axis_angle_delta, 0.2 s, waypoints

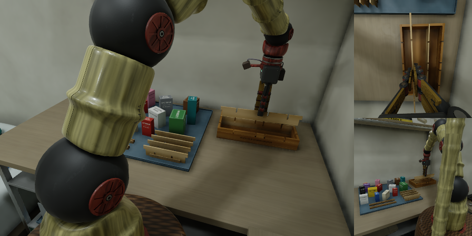R 583 -409 123, -1 1 -100, 99 -17 -1, 3. Base. Camera -209 -159 515, 87 7 -49, 9 -100 1

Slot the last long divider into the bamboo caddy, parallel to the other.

position: 0.1 0.0 -2.0; rotation: -0.22 -0.37 -0.90 0.9; gripper: 0.0
base: 0.0 0.0 0.0
